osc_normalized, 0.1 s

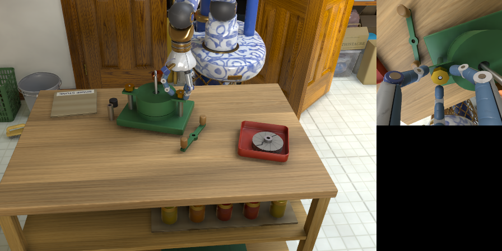R 518 -204 124, 1 1 -100, -91 -42 -1, 43, tips 0 -29 146, 26 15 146, -25 15 146. Base. Camera 1571 -288 761, -80 8 -59, 9 100 2

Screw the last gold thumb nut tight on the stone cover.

[0.000, 0.002, -0.002, 0.004, 0.004, 0.306, 0.38, 0.000, 0.000, 0.000, 0.000, 0.000, 0.000, 0.000, 0.000, 0.000, 0.000, 0.000, 0.000]
